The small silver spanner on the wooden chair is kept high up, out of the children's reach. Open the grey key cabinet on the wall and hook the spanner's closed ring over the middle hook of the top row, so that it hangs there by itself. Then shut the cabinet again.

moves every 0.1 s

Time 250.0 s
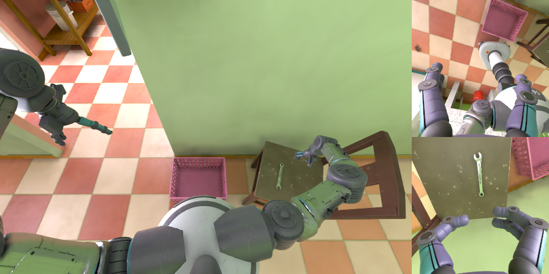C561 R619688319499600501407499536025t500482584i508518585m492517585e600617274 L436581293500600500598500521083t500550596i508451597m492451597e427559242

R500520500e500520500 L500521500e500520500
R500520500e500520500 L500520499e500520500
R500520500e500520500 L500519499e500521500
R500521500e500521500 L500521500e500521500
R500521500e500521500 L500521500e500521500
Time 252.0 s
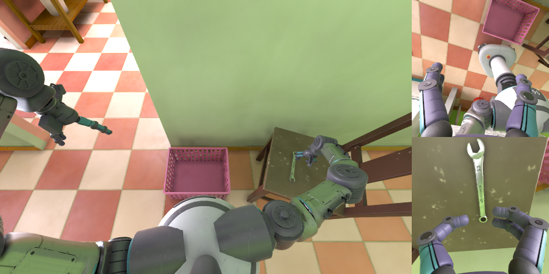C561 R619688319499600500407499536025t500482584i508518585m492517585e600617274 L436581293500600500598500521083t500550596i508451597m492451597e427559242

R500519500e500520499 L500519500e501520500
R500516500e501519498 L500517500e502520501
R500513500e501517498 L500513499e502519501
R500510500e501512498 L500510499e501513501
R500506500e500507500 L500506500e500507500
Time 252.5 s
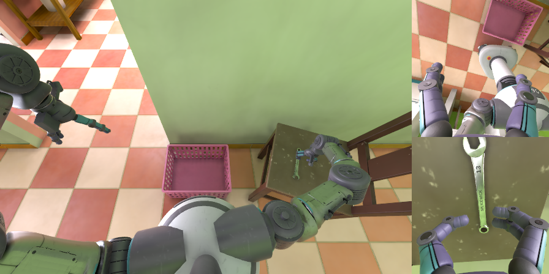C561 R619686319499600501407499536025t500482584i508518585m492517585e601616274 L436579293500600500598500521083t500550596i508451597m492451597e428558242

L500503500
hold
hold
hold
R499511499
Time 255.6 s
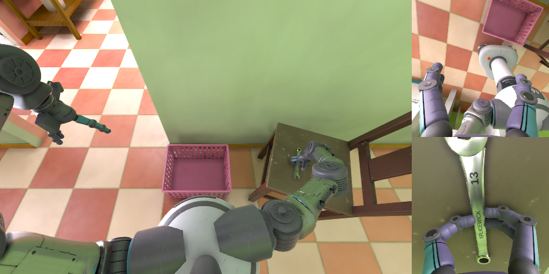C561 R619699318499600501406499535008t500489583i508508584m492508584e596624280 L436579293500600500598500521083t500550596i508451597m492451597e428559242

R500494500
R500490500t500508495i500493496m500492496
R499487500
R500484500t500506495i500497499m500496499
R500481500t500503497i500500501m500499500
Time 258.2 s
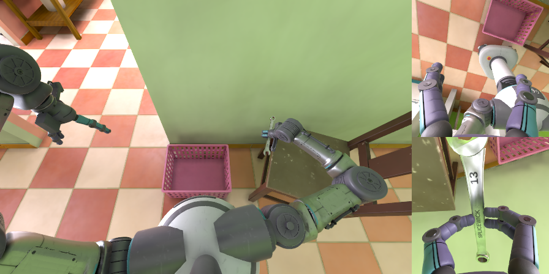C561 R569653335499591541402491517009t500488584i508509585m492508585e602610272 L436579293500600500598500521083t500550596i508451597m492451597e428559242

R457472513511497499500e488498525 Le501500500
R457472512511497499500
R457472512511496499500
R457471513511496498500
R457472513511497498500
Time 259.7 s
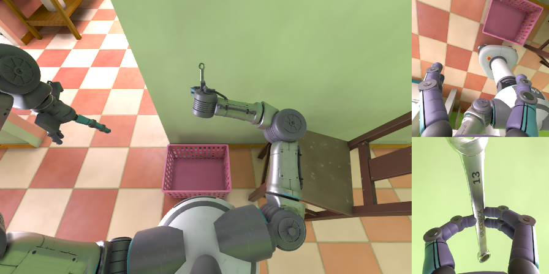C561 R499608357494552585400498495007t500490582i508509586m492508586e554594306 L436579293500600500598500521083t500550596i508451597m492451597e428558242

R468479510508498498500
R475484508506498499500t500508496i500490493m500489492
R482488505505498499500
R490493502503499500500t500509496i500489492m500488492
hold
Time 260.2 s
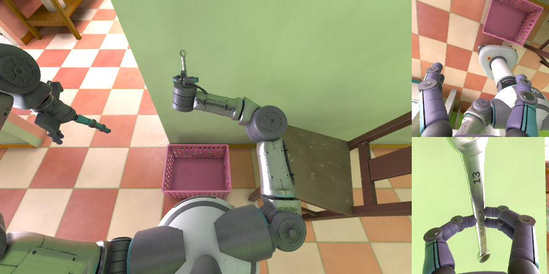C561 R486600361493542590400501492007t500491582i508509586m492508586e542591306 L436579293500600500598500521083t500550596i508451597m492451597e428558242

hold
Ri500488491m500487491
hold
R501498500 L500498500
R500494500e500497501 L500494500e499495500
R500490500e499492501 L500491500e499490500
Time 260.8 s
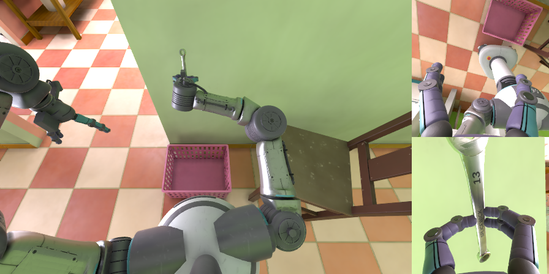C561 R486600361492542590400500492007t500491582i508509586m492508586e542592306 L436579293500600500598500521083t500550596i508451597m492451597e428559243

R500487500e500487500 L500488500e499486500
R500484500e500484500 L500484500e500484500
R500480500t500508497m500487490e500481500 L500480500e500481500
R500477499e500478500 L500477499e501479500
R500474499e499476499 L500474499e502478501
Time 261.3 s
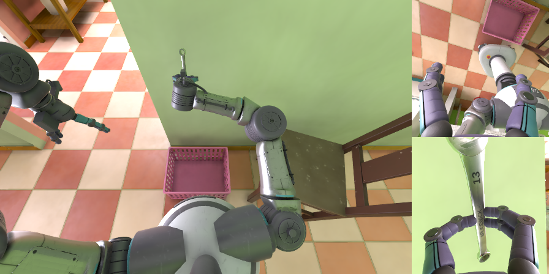C561 R486599361493542590400500492007t500490582i508509586m492508586e542592306 L436578293500600500598500521083t500550596i508451597m492451597e428560243

R500475500e499477499 L500475500e502479501
R500477500e500479500 L500478500e501479501
R500479500e500480500 L500480500e500479500
R500480500e500479500 L500479500e500479500
R500479500e500479500 L500479500e500479500
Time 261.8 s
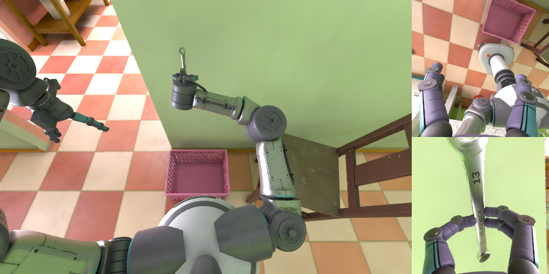C561 R486598361493542590400500492007t500490582i508509586m492508586e541592305 L436578293500600500598500521083t500550596i508451597m492451597e429559243

R500478499t500508498i500488490m500487489e500479500 L501479500e500479500
R501478499e500479500 L501478499e500479500
R501479500e500479500 L500479499e500480500
R500480500e500480500 L500480500e500480500
R500481500e500480500 L500481500e499480500
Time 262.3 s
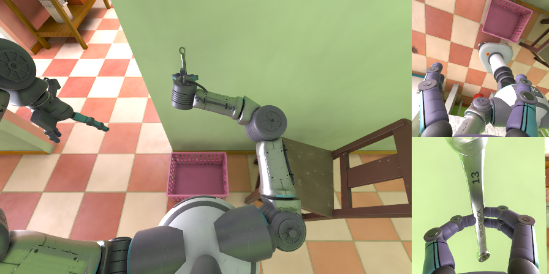C561 R486598361493542590400500492007t500490583i508508586m492508586e542591305 L436577293500600500598500521083t500550596i508451597m492451597e429559243

R500479499e500479500 L500479500e500479500
R500478499e500479500 L500479500e500479500
R500479500e500480500 L500480500e500479500
R500479500e499479500 L500479500e500479500
R500479500e500479500 L500478499e500479500
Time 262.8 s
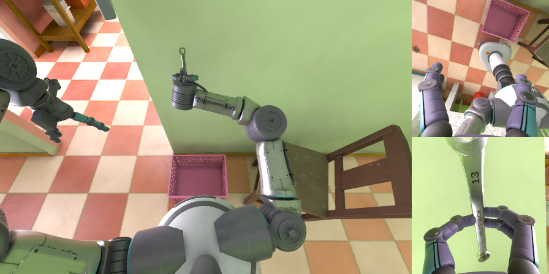C561 R486598361493542590400500492007t500490583i508508586m492508586e542592305 L436578293500600500598500521083t500550596i508451597m492451597e429559243

R500480500e500480500 L500479499e499479500
R500479500e500479500 L500479500e500479500
R500477499e500478500 L500478500e501479500
R500478499e500479500 L500479499e500479500
R500479500e500479500 L501479499e500479500
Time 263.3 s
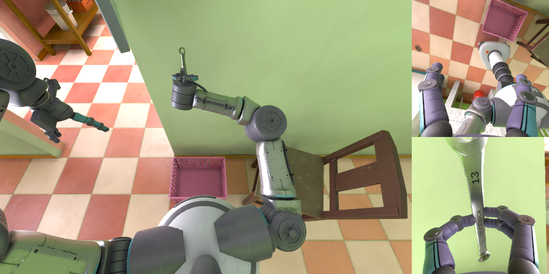C561 R486598361492542590400500492007t500490583i508508586m492508586e541592305 L436578293500600500598500521083t500550596i508451597m492451597e429559243

R500479500t500508498i500488490m500487488e500479500 L501478500e500479500
R501478500e500479500 L500478500e500479500
R501479499e500479500 L500480500e500479500
R500480499e500480500 L500481500e499480500
R500479500t500510496e499480500 L500479500e500480500
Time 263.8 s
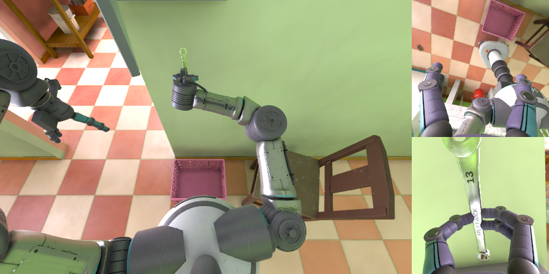C561 R486598361493542590400500492000t500492585i508502580m492500579e542592306 L436578293500600500598500521083t500550596i508451597m492451597e429559243

R500479500t500514488i500492496m500493497e499480500 L500479500e500480500
R500479500t500508493i500498502m500499504e500479500 L500479499e500479500
R500480500t500507494i500498503m500500505e500479500 L500480499e499479499
R500505500t500508494i500497502m500499504e501500501 L500505500e496498497
Rt500509493i500496501m500497503e500515500 Le501515501
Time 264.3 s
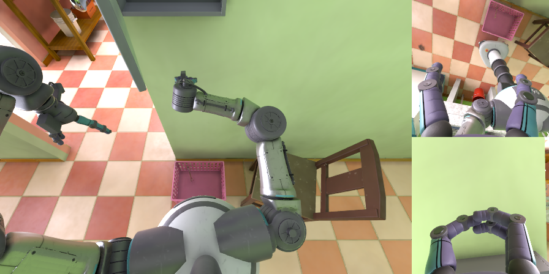C560 R486601361493542590400501492000t500496583i508498580m492496578e542590306 L436580293500600500598500521083t500550596i508451597m492451597e428557242

Rt500510492i500496500m500497502
Rt500510491i500495500m500497501
hold
R500500499t500509492i500497500m500499501
Rt500504496i500500502m500502503 L500500500
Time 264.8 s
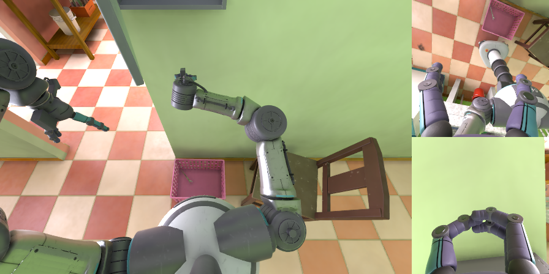C561 R486598361492542590400500491000t500497584i508497581m492496579e542590305 L436577293500600500598500521083t500550596i508451597m492451597e429558243

Rt500501499i500503504m500505505
R500498500t500501499 L500498500
R500495500i500503503e500495500 L500495500e500495500
R500491500e500491500 L500491500e499491500
R500487499e500488500 L500488499e499487499
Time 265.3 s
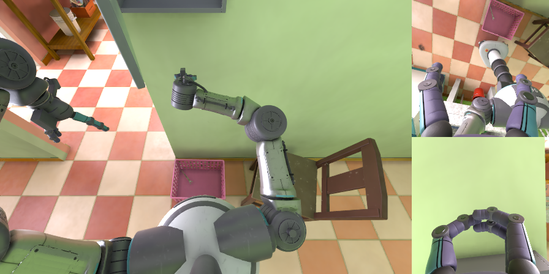C561 R486598361493542590400500492000t500496585i508498582m492497580e541591305 L436577293500600500598500521083t500550596i508451597m492451597e429559243

R500484499e500485500 L500485499e500484500
R500481500e500481500 L501481500e500481500
R500478500e500478500 L501477500e501479501
R500475500e499477499 L500474500e502478502
R500474500e499477499 L500474500e502478501
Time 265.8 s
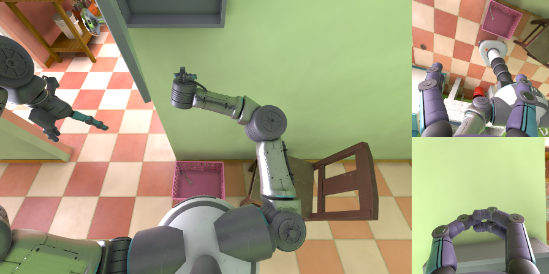C561 R486597361493542590400500492000t500496585i508498582m492497580e541591305 L436576293500600500598500521083t500550596i508451597m492451597e429559243

R500476500e500477500 L500477499e501478500
R500477499e500478500 L500477499e500479500
R500478499e500479500 L500478500e500479501
R500479500e500479500 L500479500e500479500
R500479500e500479500 L500479500e500479500
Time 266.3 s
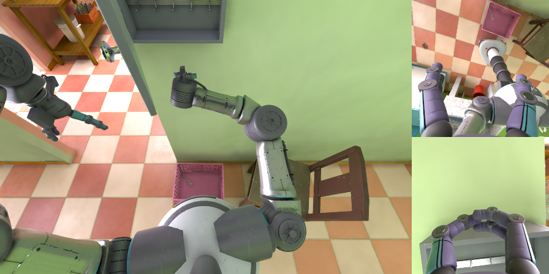C561 R486596361493542590400500492000t500496585i508498582m492497580e541591305 L436576293500600500598500521083t500550596i508451597m492451597e430559244

R500479500e500479500 L500479500e500479500
R500479500e500479500 L500479500e500479500
R501480500e501480500 L500479499e500479499
R501478499e500479500 L500478499e500479500
R500478499e500479500 L500479500e500479500
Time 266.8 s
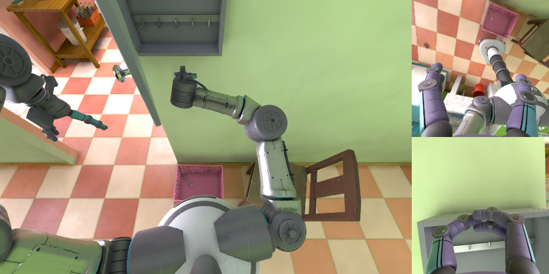C561 R486596361493542590400500492000t500496585i508498582m492497580e541591305 L436576293500600500598500521083t500550596i508451597m492451597e430559244

R500478500e499478500 L500478500e500479500
R500479500e500479500 L500479500e500479500
R500480500e500480500 L500480500e500479500
R500479500e500479500 L501478499e500479500
R500479500e500479500 L501478499e500479500
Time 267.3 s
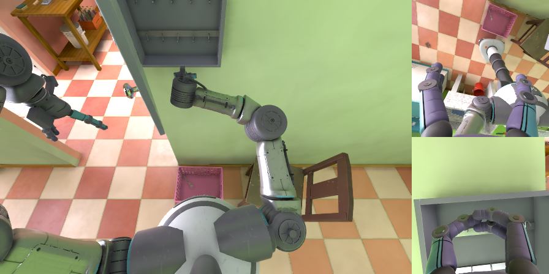C561 R486596361493542590400500492000t500496585i508498582m492497580e541591305 L436576293500600500598500521083t500550596i508451597m492451597e430559244

R500479499e500480500 L500480500e499479500
R500479499e500479500 L500480500e500479500
R500478500e500478500 L500478500e501479500
R500479500e500479500 L500479499e500479500
R500479499e500480500 L500480499e499480500
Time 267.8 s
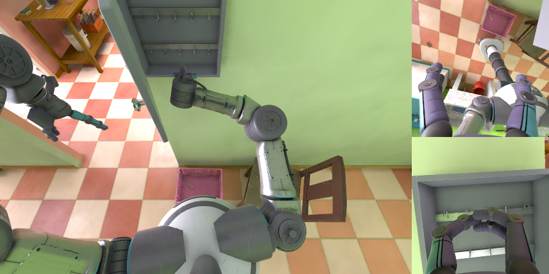C561 R486597361492542590400500492000t500496585i508498582m492497580e541591305 L436576293500600500598500521083t500550596i508451597m492451597e430559244

R500479499e500480500 L500479500e500480500
R500479500e500480500 L500479500e500479500
R501479500e500479500 L500479500e500479500
R501480500e501479500 L500480500e500480500
R500480500e500480500 L500480499e500480500
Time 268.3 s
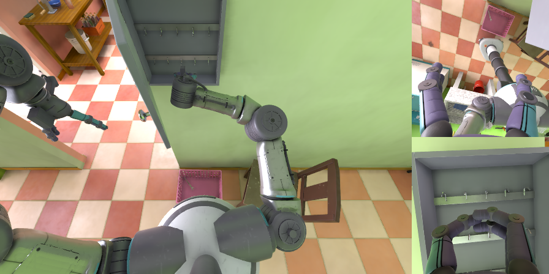C561 R486597361493542590400500492000t500496585i508498582m492497580e541591305 L436576293500600500598500521083t500550596i508451597m492451597e430559244

R500479500e500480500 L500479499e500480500
R500479499e500480500 L500479500e500480500
R500480499e500480500 L501480500e500480500
R500481500e500481500 L501481500e499480499
R500483500e501481501 L500483499e498480498
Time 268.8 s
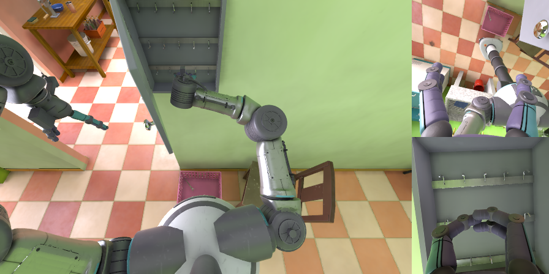C561 R486597361492542590400500492000t500496585i508498582m492497580e541591305 L436576293500600500598500521083t500550596i508451597m492451597e430559244

R500486500e501484501 L500486499e497482498
R500490500e501489501 L500490500e498487499
R500494500e500494500 L500494500e500493500
L500497500
R501498499
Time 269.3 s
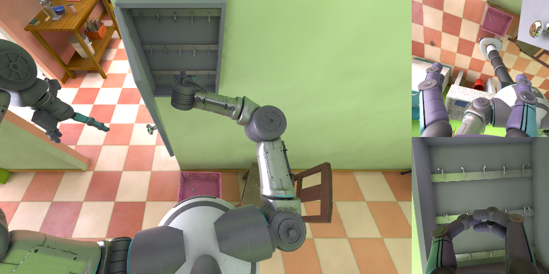C561 R486598361493542590400500492000t500496585i508498582m492497580e541591306 L436578293500600500598500521083t500550596i508451597m492451597e429558243

hold
hold
R500499500
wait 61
R500502500 L500502499
R500506500e500506500 L500506499e499506500
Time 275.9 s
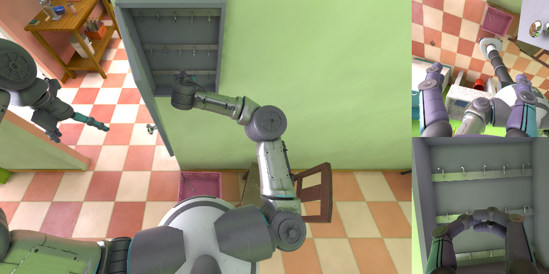C561 R486598361493542590400500492000t500496585i508498582m492497580e542591306 L436578293500600500598500521083t500550596i508451597m492451597e429558243

R500510499e500511500 L500509500e500511501
R500512499e500514500 L500512500e501514501
R500514500e500515500 L501515500e501516500
R500518500e500518500 L501518499e500519500
R500521500e500521500 L500521499e500521499
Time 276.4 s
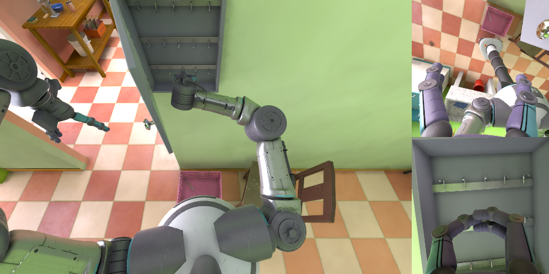C561 R486598361493542590400500492000t500496585i508498582m492497580e541591306 L436578293500600500598500521083t500550596i508451597m492451597e429558243

R500524500e501523500 L500524500e499522499
R501526499e501523501 L500527500e498522498
R501524499e501522501 L500525500e498522499
R500521500e500521500 L500521499e500521500
R500521500e500521500 L500520499e500521500
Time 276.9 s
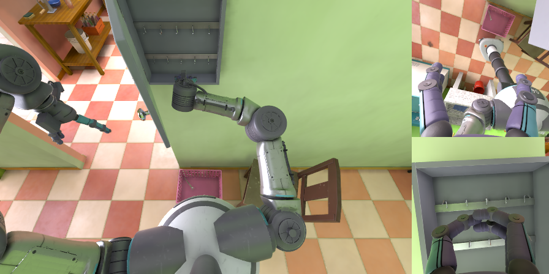C561 R486600361493542590400500492000t500496585i508498582m492497580e542591306 L436579293500600500598500521083t500550596i508451597m492451597e428558242

R500521499e500521500 L500520500e500521500
R500521500e500521500 L500521500e500521500
R500519500e500521500 L500520500e501521500
R500519500e500521500 L500520500e500521500
R500519499e500520500 L501519499e500520500
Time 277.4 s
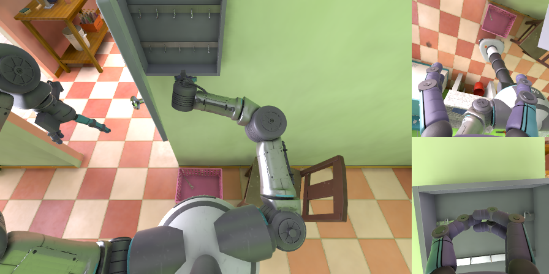C561 R486600361493542590400500492000t500496585i508498582m492497580e542591306 L436579293500600500598500521083t500550596i508451597m492451597e428558242

R500521499e500520500 L501520499e500520500
R500521500e500521500 L500520500e500521500
R500519500e500521500 L500520500e500521500
R500520500e500521500 L500521500e500521500
R500521500e500521500 L500521500e500521500
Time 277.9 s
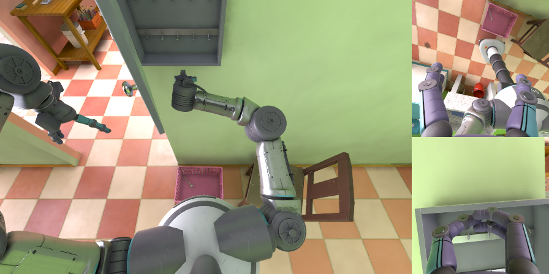C561 R486600361492542590400500492000t500496585i508498582m492497580e542591306 L436579293500600500598500521083t500550596i508451597m492451597e428558242

R501520499e500520500 L500520499e500521500
R500521499e501521500 L500521499e500521500
R500521500e500521500 L500521500e500521500
R500520500e500521500 L500520500e500521500
R500519500e500520500 L500519500e500521500
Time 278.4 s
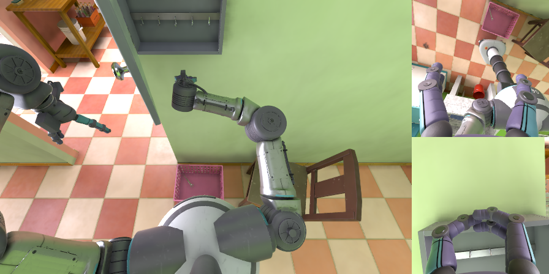C561 R486600361493542590400500492000t500496585i508498582m492497580e542591306 L436579293500600500598500521083t500550596i508451597m492451597e428559242

R500521500e500521500 L500521499e500521500
R500521499e500521500 L500521500e500521500
R500521499e500521500 L500521500e500521500
R501520500e500521500 L501520500e500521500
R501521500e500521500 L501520499e500521500
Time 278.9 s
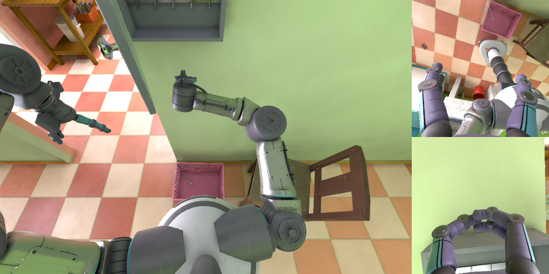C561 R486600361493542590400500492000t500496585i508498582m492497580e542591306 L436579293500600500598500521083t500550596i508451597m492451597e428559243

R500521500e500521500 L500521499e500521500
R500521500e500521500 L500521500e500521500
R500520500e500521500 L500521500e500521500
R500520500e500521500 L500520500e500521500
R500519499e500520500 L500519500e501520500
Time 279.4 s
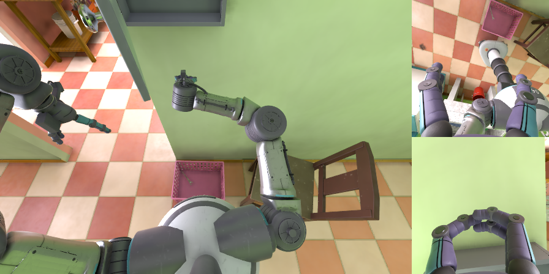C561 R486600361493542590400500492000t500496585i508498582m492497580e542591306 L436579293500600500598500521083t500550596i508451597m492451597e428559242

R500520499e500520500 L500520500e500520500
R500520500e500520500 L500520499e500520500
R500520500e500520500 L500520499e500521500
R500521500e500521500 L500521500e500521500
R500521500e500521500 L500521500e500521500
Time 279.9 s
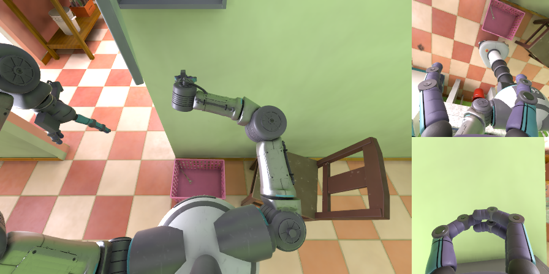C561 R486600361493542590400500492000t500496585i508498582m492497580e542591306 L436579293500600500598500521083t500550596i508451597m492451597e428559243

R500520500e500521500 L500520500e500521500
R500518499e500520500 L501518500e501520501
R500515499e500519499 L501516500e502519501
R500512500e499516499 L500513499e502517502
R500509500e500511499 L500509499e501513501
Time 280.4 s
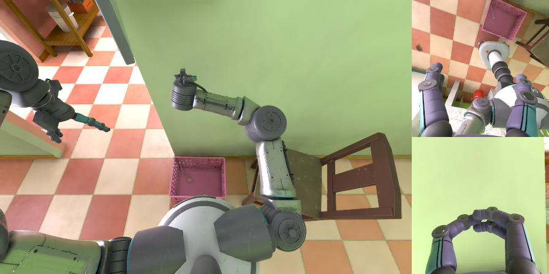C561 R486598361492542590400500491000t500496585i508498582m492497580e541591306 L436578293500600500598500521083t500550596i508451597m492451597e429558243

R500506500e500506500 L500505500e500507501
L500503500e500502500
L500501500
hold
hold
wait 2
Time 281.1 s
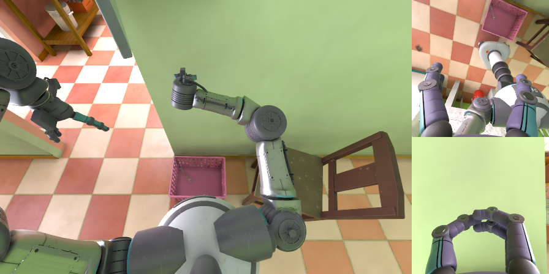C561 R486598361493542590400500492000t500496585i508498582m492497580e541590305 L436577293500600500598500521083t500550596i508451597m492451597e429558243

hold
R500501499
R498507499497499503500
R495518498492497507500
R491530496487496511500e503508503
R487541493481496516500e504510503
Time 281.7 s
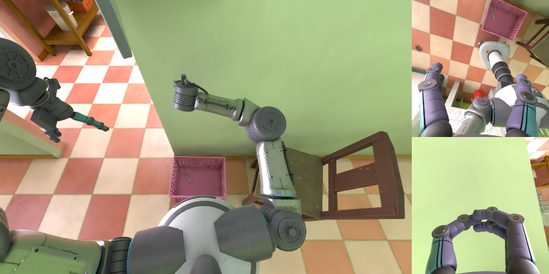C561 R483608360483553583402486488000t500496585i508498582m492497580e542593306 L436577293500600500598500521083t500550596i508451597m492451597e429558243

R483551487475496521500e506514504
R481558480468498526500e507519505
R481561472461502530500e509524505
R481561464454507534500e511526504
R482557459448513536500e511529503
